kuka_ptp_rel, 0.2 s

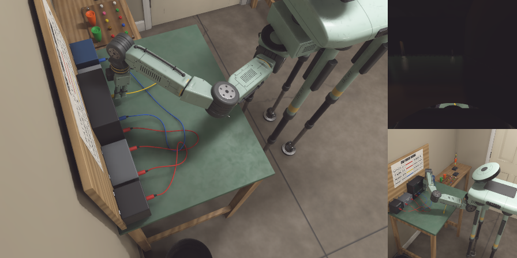R joints -35 105 81 83 -96 -94 -50, 825 -78 59, 17 0 -99, 1 -100 0, 13. Torso joints 560. Base. Camera 857 616 1105, -21 -39 -90, -93 37 6

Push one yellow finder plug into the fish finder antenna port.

PTP_REL {A1 -0.07, A2 -0.05, A3 -0.02, A4 0.08, A5 0.07, A6 0.09, A7 0.14}
GRIP(0.0)
